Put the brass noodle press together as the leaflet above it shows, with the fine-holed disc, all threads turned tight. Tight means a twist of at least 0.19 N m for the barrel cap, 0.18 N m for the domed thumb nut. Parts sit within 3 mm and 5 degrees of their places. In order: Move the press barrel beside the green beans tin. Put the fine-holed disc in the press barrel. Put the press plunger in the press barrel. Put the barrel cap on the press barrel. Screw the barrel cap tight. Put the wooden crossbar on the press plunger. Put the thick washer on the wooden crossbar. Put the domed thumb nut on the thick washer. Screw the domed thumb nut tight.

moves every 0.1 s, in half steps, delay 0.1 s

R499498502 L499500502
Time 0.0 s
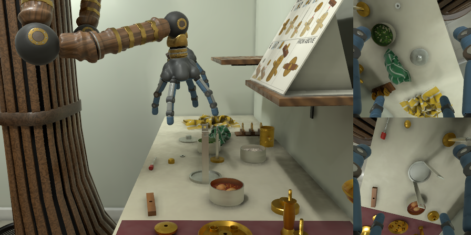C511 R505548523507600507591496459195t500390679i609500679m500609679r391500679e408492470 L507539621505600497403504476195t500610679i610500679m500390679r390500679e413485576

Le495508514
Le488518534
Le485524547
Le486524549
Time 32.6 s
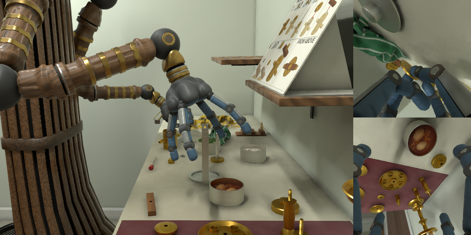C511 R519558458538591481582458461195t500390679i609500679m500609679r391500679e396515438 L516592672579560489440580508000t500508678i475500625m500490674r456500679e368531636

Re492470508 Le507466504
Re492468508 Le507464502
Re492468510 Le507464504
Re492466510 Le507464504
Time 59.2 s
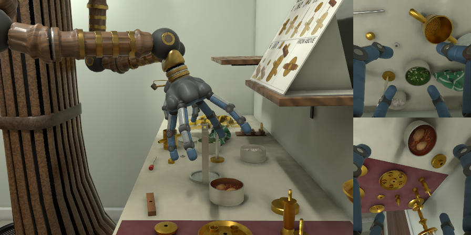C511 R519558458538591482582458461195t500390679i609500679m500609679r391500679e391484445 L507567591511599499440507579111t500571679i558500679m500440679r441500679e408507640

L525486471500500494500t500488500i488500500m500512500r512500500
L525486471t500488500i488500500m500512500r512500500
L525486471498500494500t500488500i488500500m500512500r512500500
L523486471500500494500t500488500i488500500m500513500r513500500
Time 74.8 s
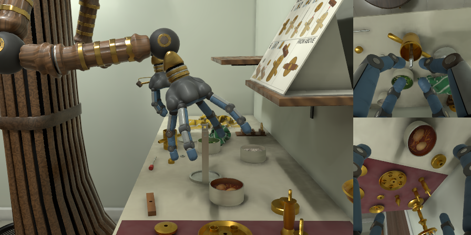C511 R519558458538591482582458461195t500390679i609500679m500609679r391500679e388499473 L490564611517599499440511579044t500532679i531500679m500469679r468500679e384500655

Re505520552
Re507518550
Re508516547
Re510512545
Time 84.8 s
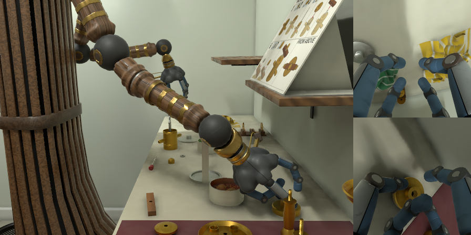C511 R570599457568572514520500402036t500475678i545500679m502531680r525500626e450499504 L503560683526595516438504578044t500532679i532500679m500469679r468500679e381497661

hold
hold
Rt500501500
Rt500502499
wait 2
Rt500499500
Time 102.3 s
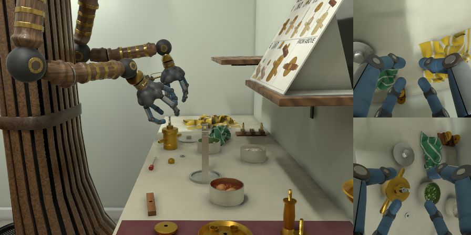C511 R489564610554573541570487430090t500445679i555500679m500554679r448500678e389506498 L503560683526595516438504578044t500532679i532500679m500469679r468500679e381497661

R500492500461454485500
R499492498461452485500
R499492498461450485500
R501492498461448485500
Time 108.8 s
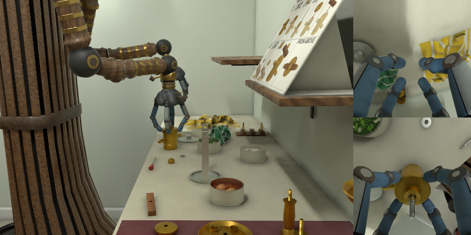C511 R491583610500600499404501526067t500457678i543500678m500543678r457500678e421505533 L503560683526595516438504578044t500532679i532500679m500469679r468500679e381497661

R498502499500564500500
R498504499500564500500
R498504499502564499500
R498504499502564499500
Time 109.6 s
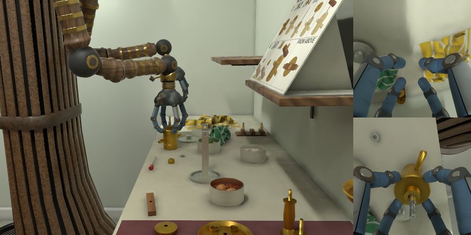C511 R491583610500600500469500595067t500457678i543500678m500543678r457500678e421505534 L503560683526595516438504578044t500532679i532500679m500469679r468500679e381497661

R498504499500564500500
R498504499500564500500
R498504499500564500500
R498504499502564499500
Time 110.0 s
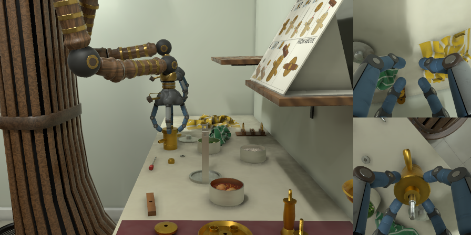C511 R491583610500600499518501598067t500456678i543500678m500543678r457500678e421505534 L503560683526595516438504578044t500532679i532500679m500469679r468500679e381497661

R498504499502564499500
R498502499500564500500
R498504499500564500500
R498504499500564500500
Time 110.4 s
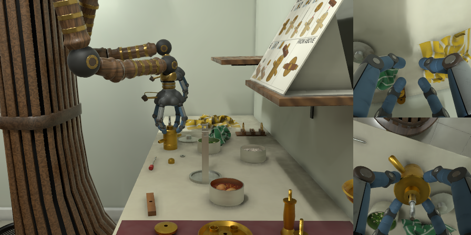C511 R491583610500600500563500578067t500456678i543499678m500543678r457500678e420505534 L503560683526595516438504578044t500532679i532500679m500469679r468500679e381497661

R498502499500564500500
R498504499500564500500
R498504499502564499500
R498502499502564499500
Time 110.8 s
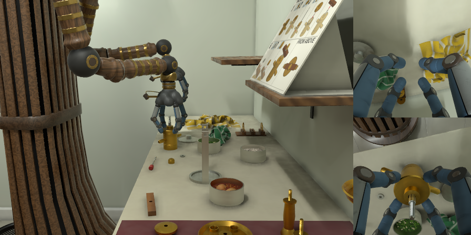C511 R491583610500600500592500539067t500456678i543500678m500543678r456500678e420505534 L503560683526595516438504578044t500532679i532500679m500469679r468500679e381497661

R498502499500564500500
R498502499500564500500
R498504499500564500500
R498504499500564500500
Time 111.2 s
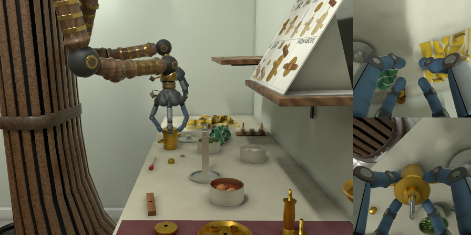C511 R491583610500600500600500491067t500457678i543500678m500543678r456500678e420505534 L503560683526595516438504578044t500532679i532500679m500469679r468500679e381497661

R498504499500564500500
R498504499500564500500
R498502499500564500500
R498504499500564500500
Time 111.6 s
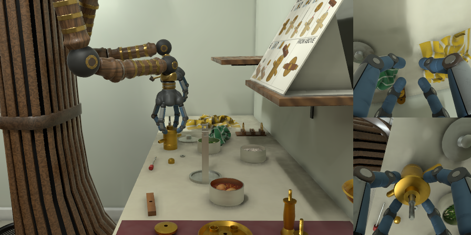C511 R491583610499600500583500445067t500457678i543500678m500543678r456500678e420505535 L503560683526595516438504578044t500532679i532500679m500469679r468500679e381497661

R498504499499564498500
R498502499499564498500
R498502499500564500500
R498504499500564500500
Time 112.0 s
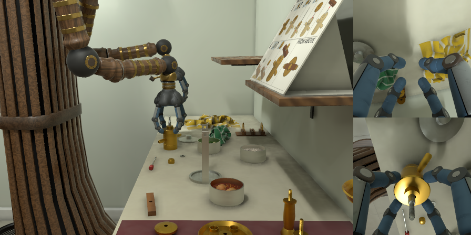C511 R491584610500600500547500412067t500457678i543500678m499543678r456500678e419505535 L503560683526595516438504578044t500532679i532500679m500469679r468500679e381497661

R498504499500564500500
R498504499500564500500
R498502499500566500500
R498502499499566498500
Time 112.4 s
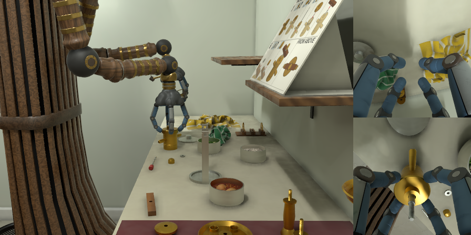C511 R491584610500600500499500400067t500457678i543500678m499544678r456500678e419505535 L503560683526595516438504578044t500532679i532500679m500469679r468500679e381497661

R498504499499556498500
R498504499500530500500
hold
R498504499500500500500
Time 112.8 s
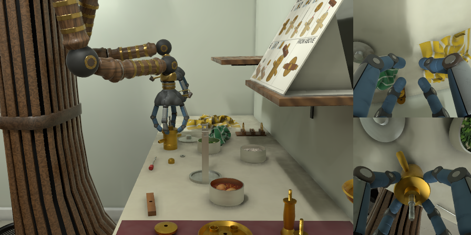C511 R491584610500600500473500404067t500457678i543500678m499544678r456500678e419505535 L503560683526595516438504578044t500532679i532500679m500469679r468500679e381497661

Rt500516494i479499492m499477491
R498500499500502500500t500510496i486500495m499485495r515500495
R498500499500506500500t500502499i497500499m500496499r504500499
Rt500499500i501500500m500501500r499500500
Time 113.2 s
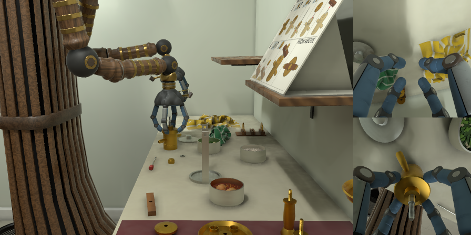C511 R491584610500600500471500404068t500456678i544500678m499544678r456500678e419505535 L503560683526595516438504578044t500532679i532500679m500469679r468500679e381497661

R498500499500498500500t500499500i501500500m500501500r499500500
R496500499500486500500t500498500i501500500m500501500r498500500
R496500499500464500500t500498500i502500500m500502500r498500500
R497498497500444500500t500494500i505500500m500505500r495500500
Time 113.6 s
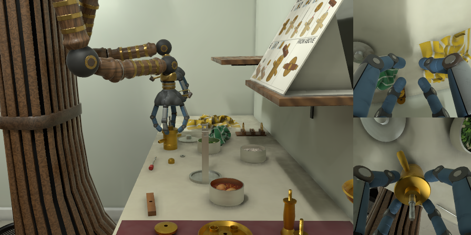C511 R490584610500600500483500401073t500454678i546501678m499547678r454500678e419505535 L503560683526595516438504578044t500532679i532500679m500469679r468500679e381497661

R499498498500424500500i506499500m500505500
R498498499502410499500i506499500r496500500
R498498499502406499500t500498501i503500501
R498500499500406500500r498500501
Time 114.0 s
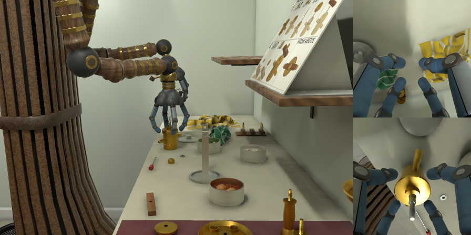C511 R491584610500600500546500411083t500449678i553500678m499551678r449500678e419506534 L503560683526595516438504578044t500532679i532500679m500469679r468500679e381497661

R498500499500406500500
R499498498500406500500m501501500
R499498498500406500500
R498498499500406500500
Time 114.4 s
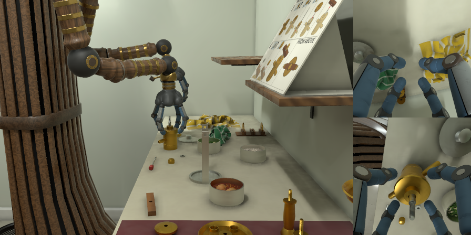C511 R491584610500600500593500464085t500448679i553500679m500552678r447500679e420505534 L503560683526595516438504578044t500532679i532500679m500469679r468500679e381497661

R498500499500408500500
R498500499500406500500
R498498499500406500500
R498498499500406500500
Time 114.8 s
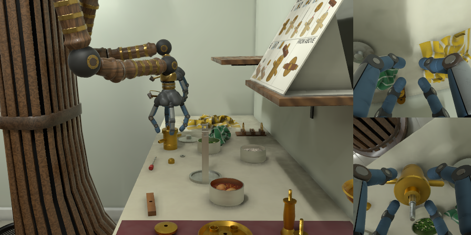C511 R490584610500600500594500534085t500448679i553500679m500552678r447500679e421505533 L503560683526595516438504578044t500532679i532500679m500469679r468500679e381497661

R498498499500406500500
R499500498500406500500
R498500499500406500500
R498498499500406500500
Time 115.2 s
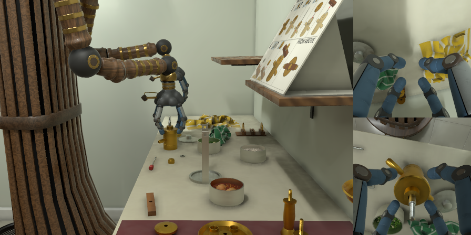C511 R491584610500600500547500588085t500448679i553500679m500552678r447500679e422505533 L503560683526595516438504578044t500532679i532500679m500469679r468500679e381497661

R498498499500406500500e497500505
R499498498500406500500
R498498501500406500500
R499498498500408500500
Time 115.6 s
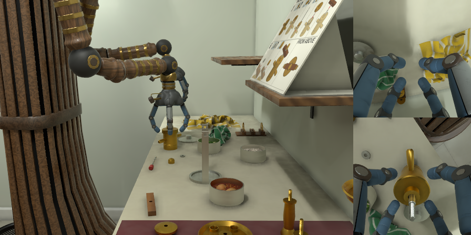C511 R490584610500600500477500597085t500448679i553500679m500552678r447500679e422505533 L503560683526595516438504578044t500532679i532500679m500469679r468500679e381497661

R498500499500406500500
R498500499500406500500
R498498499502406499500
R498498499502406499500
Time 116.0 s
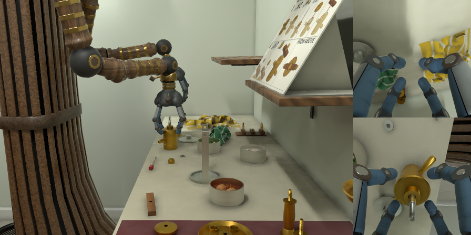C511 R491584610500600500418500558085t500448679i553500679m500552678r447500679e422506532 L503560683526595516438504578044t500532679i532500679m500469679r468500679e381497661

R498498499500406500500
R498498499500406500500
R498498499500406500500
R498500499499408498500
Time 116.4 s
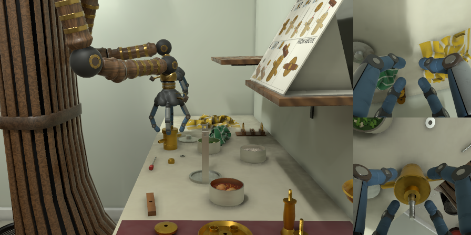C511 R490584610500600500401499489085t500448679i553500679m500552678r447500679e423505532 L503560683526595516438504578044t500532679i532500679m500469679r468500679e381497661

R499500498501432498500
R497498497502470499500
R497498497
R498498499500500500500
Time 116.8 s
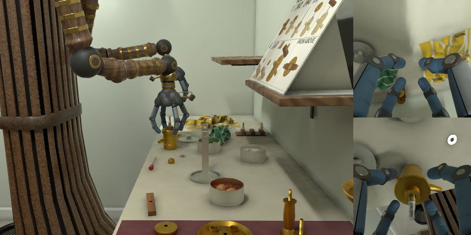C511 R490584610500600500409500459085t500448679i553500679m500552678r447500679e423506531 L503560683526595516438504578044t500532679i532500679m500469679r468500679e381497661

hold
Rt500501500i499500500r501500500
R499500498500498500500t500507500i493500500m500495501r507500500
R499500498500492500500t500512500i488500500m500489501r512500500
R498498499500496500500t500507500i489500500m500488500r511500500
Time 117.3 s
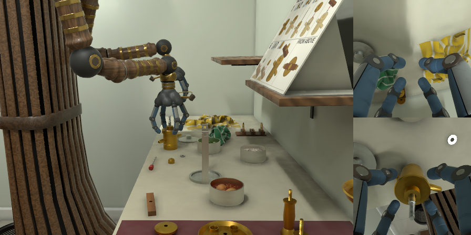C511 R491584610500600500409500458079t500452679i549500679m500550679r451500679e423506531 L503560683526595516438504578044t500532679i532500679m500469679r468500679e381497661

R498498499500506500500t500501500i494500500m500494500r506500500
R498500499500522500500t500506497i493500497m500494497r507500497
R498502499500542500500t500514495i483500493m499485494r516500493
R498504499500556500500t500520492i475500489m499476489r525500489
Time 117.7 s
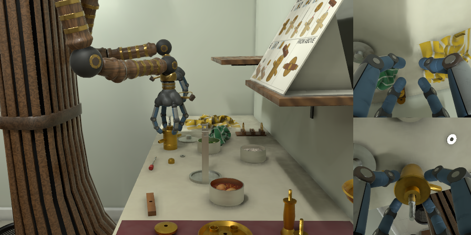C511 R491584610500600500405500467071t500455679i545500679m501545679r456500679e423506531 L503560683526595516438504578044t500532679i532500679m500469679r468500679e381497661

R498504499500562500500t500520492i474500489m499475489r526500489
R498504499500564500500t500518493m499476490
R497506497500566500500
R497504497500566500500
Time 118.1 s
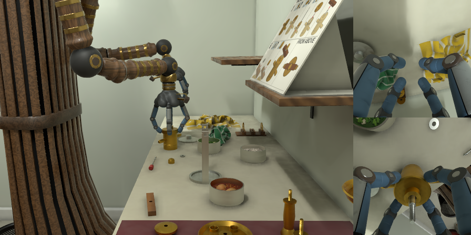C511 R491585610500600500401500514067t500457678i544500678m500544678r457500678e423505532 L503560683526595516438504578044t500532679i532500679m500469679r468500679e381497661

R498504499500564500500m500476491
R498504499500564500500
R498504499500564500500
R496504499500564500500
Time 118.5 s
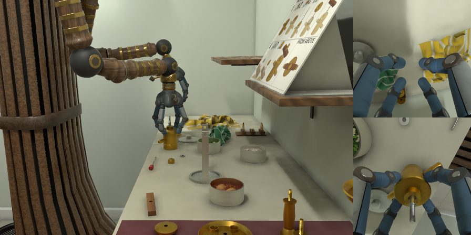C511 R491585610500600500420500560067t500457678i544500678m501544678r457500678e423505532 L503560683526595516438504578044t500532679i532500679m500469679r468500679e381497661

R496502499500564500500
R498502499500564500500r524499490
R496502499500564500500
R496504499500566500500
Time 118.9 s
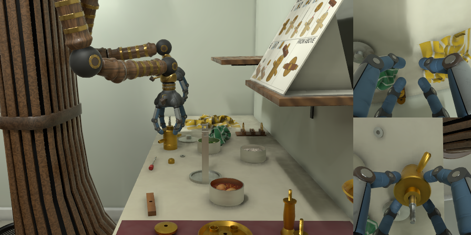C511 R491585610500600500458500591067t500457678i544500678m500544678r457500678e422506532 L503560683526595516438504578044t500532679i532500679m500469679r468500679e381497661

R498504499500566500500
R498504499500564500500
R496502499500564500500
R496502499500564500500
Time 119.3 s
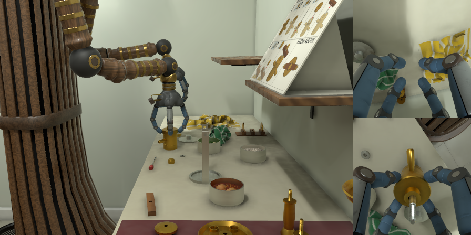C511 R491585610500600500507500600067t500457678i544500678m500544678r457500678e422506532 L503560683526595516438504578044t500532679i532500679m500469679r468500679e381497661

R498504499500564500500
R498504499500564500500
R498504499500564500500
R498504499500564500500
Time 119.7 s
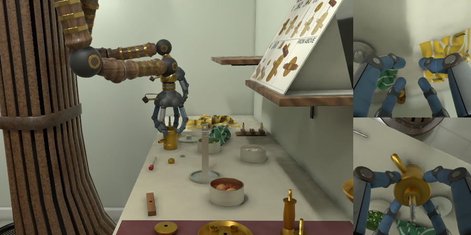C511 R491585610500600500554500584067t500457678i544500678m500544678r457499678e422505533 L503560683526595516438504578044t500532679i532500679m500469679r468500679e381497661

R498502499500564500500
R498504499500566500500
R498504499500566500500
R498504499500564500500
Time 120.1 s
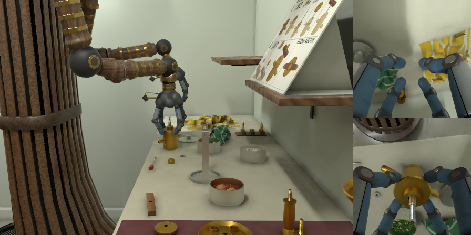C511 R491585610500600500588500548067t500457678i544500678m500544678r457499678e422505533 L503560683526595516438504578044t500532679i532500679m500469679r468500679e381497661

R498504499500564500500
R498502499500564500500
R498502499500564500500
R498502499500564500500
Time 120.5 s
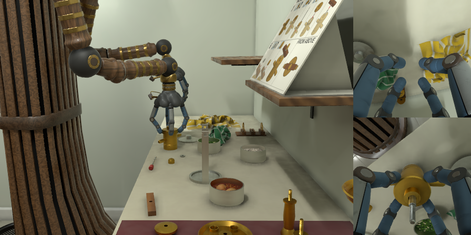C511 R491585610500600500600500501067t500457678i544500678m500544678r457499678e422506533 L503560683526595516438504578044t500532679i532500679m500469679r468500679e381497661

R498502499500564500500
R498502499500566500500
R498504499500566500500
R498504499500564500500
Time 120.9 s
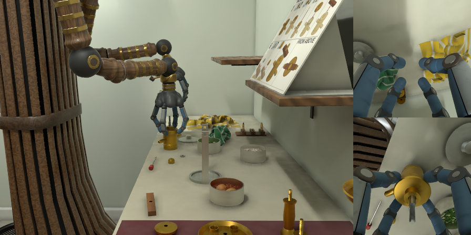C511 R491585610500600500588500452067t500457678i544500678m500544678r457499678e421505533 L503560683526595516438504578044t500532679i532500679m500469679r468500679e381497661

R498504499500564500500t500518493i475498490
R498502499500564500500
R498502499500564500500
R498504499500564500500
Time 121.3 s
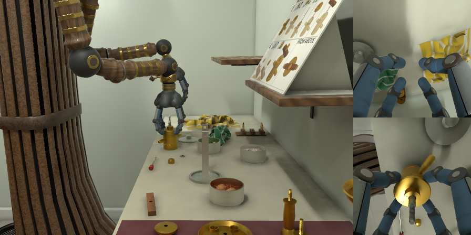C511 R491585610500600500555500416067t500457678i544500678m500544678r457500678e421505533 L503560683526595516438504578044t500532679i532500679m500469679r468500679e381497661

R498504499500564500500
R498502499500564500500
R498502499500566500500
R498504499500566500500
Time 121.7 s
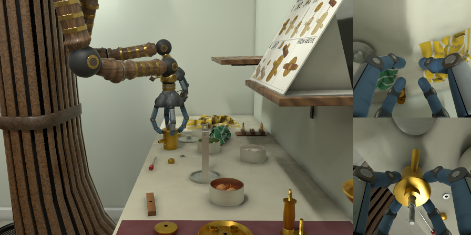C511 R491585610500600500509500400067t500457678i544500678m500544678r457500678e421505534 L503560683526595516438504578044t500532679i532500679m500469679r468500679e381497661

R498504499500560500500
R498504499500536500500
hold
hold
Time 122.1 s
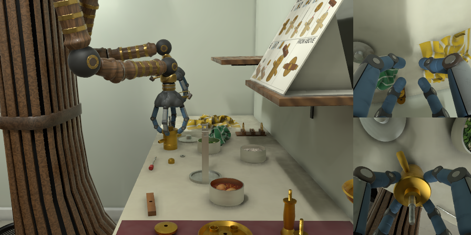C511 R491585610500600500473500404067t500457678i544500678m500544678r457500678e421505534 L503560683526595516438504578044t500532679i532500679m500469679r468500679e381497661

R498498499500504500500t500514495i481499493m501482494r519499493
R498496499500508500500t500505498i493500498m500494498r507499498
R498494499502502499500t500499500i500501500m500501500r499500500
R499492498502490499500t500499500i501500500r499500500
